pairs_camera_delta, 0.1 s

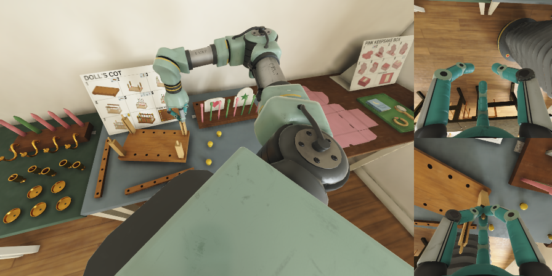R -118 -92 624, 1 58 82, 100 4 -5, 1, tips 0 -7 145, 7 4 145, -8 5 145. L -484 259 160, 0 58 81, 70 -58 42, 38, tips 0 27 147, 23 -14 147, -23 -13 147. Base. Head -46 54. Camera 607, 0 -58 -81

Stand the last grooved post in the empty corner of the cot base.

R: position x=+2 y=+0 z=+1 grip=+17 thumb thumb_x=+0 thumb_y=+19 thumb_z=-12 index index_x=-24 index_y=-14 index_z=-18 middle middle_x=+25 middle_y=-14 middle_z=-19 | L: position x=+0 y=+0 z=+0 grip=+1 thumb thumb_x=+0 thumb_y=+0 thumb_z=+0 index index_x=+0 index_y=+0 index_z=+0 middle middle_x=+0 middle_y=+0 middle_z=+0 | base forward=+0 left=+0 turn_left=+0.0
